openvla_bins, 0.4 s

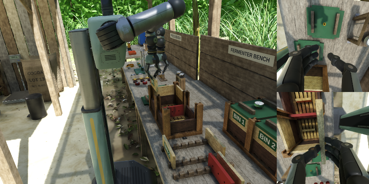R 95 -108 1323, 4 95 30, -99 9 -13, 8, tips 0 -14 144, 23 12 146, 0 11 147, -23 11 146. L 197 -184 1664, 8 92 38, 98 -14 12, 24, tips 0 22 145, 23 -20 147, 0 -20 147, -23 -20 147. Base. Camera 690, -8 -92 -38

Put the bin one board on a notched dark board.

125 137 131 128 125 128 0 128 128 128 128 128 128 128 128 128 128 128 128 128 128 128 128 128 128 48 128 128 128 128 128 128 128 128 128 128 128 128 128 128 128
